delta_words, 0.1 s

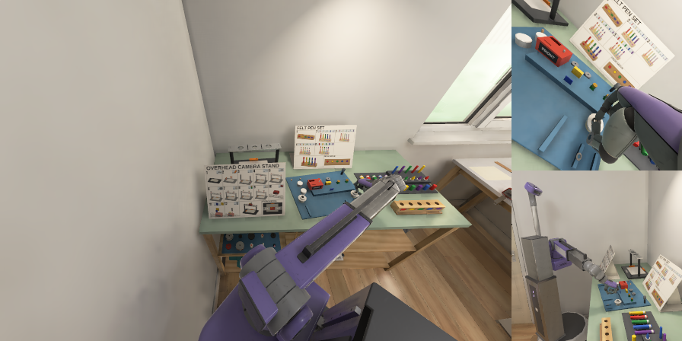R 580 769 620, 0 100 0, -17 0 99, 0, tips 18 37 104, 19 57 104, 7 32 70, -8 28 65, -17 31 57. Base. Head -49 44. Camera 1668, 0 69 73, 100 0 0

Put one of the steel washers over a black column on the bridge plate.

R left 52 up 15 away 19 tipaway 0t500504498i501496497m500500501r500500499l501500501
